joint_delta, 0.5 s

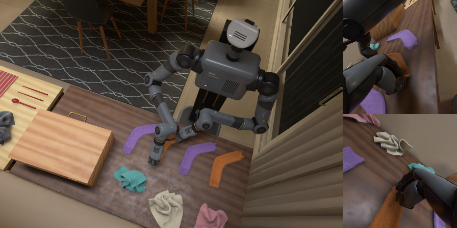R joints 8 39 -34 113 10 -68 48, 539 -196 816, 0 0 -100, 100 -1 0, 8, tips 18 42 118, 25 63 122, 6 69 123, -15 71 121. L joints 15 23 -69 120 5 -69 29, 350 -101 815, 1 -1 -100, -63 78 -1, 8, tips 19 -42 118, 25 -62 122, 6 -69 122, -15 -71 121. Torso joints 663. Base. Camera 861 -95 2074, -45 -9 -89, -34 94 8

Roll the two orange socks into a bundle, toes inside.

R490503500511496498502492t501514496i499486497m500487499r501489500 L509489502485506499499492t501484496i499515497m500512499r501512500 B500500500
